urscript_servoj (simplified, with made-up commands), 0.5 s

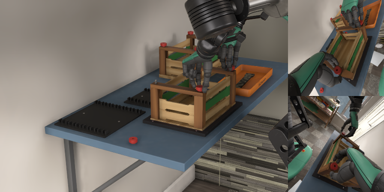R joints 90 63 -113 117 107 -41 -48, 354 -130 159, -3 -1 -100, 5 100 -1, 36, tips 15 21 124, 24 72 125, 6 72 125, -10 40 66, -21 39 60. L joints 83 67 -112 135 35 -46 54, 353 121 158, 0 0 -100, -82 58 0, 36, tips 15 -21 125, 24 -72 125, 6 -73 125, -10 -40 66, -22 -39 60. Torso joints 354. Base. Camera -285 1435 667, 51 -79 -35, -84 -54 -3
right: servoj([1.5709, 1.1015, -1.9712, 2.0372, 1.8700, -0.7091, -0.8399])
right: rq_move(160)
right: set_thumb([0.015, 0.021, 0.124])
right: set_index([0.024, 0.072, 0.125])
right: set_middle([0.006, 0.072, 0.125])
right: set_ring([-0.010, 0.040, 0.066])
right: set_little([-0.021, 0.039, 0.060])
left: servoj([1.4572, 1.1638, -1.9509, 2.3518, 0.6097, -0.7983, 0.9448])
left: rq_move(158)
left: set_thumb([0.015, -0.021, 0.125])
left: set_index([0.024, -0.072, 0.125])
left: set_middle([0.006, -0.073, 0.125])
left: set_ring([-0.010, -0.040, 0.066])
left: set_little([-0.022, -0.039, 0.060])
set_torso([0.354])
set_base([0.000, 0.000, 0.0000])

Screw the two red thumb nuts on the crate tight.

right: servoj([1.4737, 0.7678, -1.8148, 1.6721, 2.1114, -1.3775, -1.8218])
right: set_index([0.024, 0.071, 0.126])
right: set_ring([-0.010, 0.041, 0.065])
left: servoj([1.2195, 0.8053, -1.7260, 2.3164, 0.4978, -1.7351, 2.0192])
left: rq_move(159)
left: set_index([0.024, -0.073, 0.125])
left: set_little([-0.022, -0.039, 0.059])
set_base([0.000, 0.000, 0.0001])
